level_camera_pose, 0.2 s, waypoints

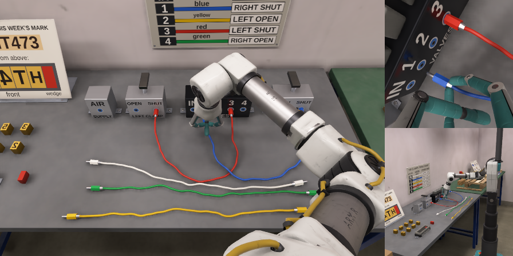R 34 696 586, 0 92 39, -1 39 -92, 35, tips 0 53 154, 7 3 202, -9 6 200. Base. Camera 1594, -1 78 63, 100 2 0
R508674396500592539499539408035t500500500i500500500m500500500 B500500500

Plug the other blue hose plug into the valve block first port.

R509674397500592539499539408032i486499495m515496495
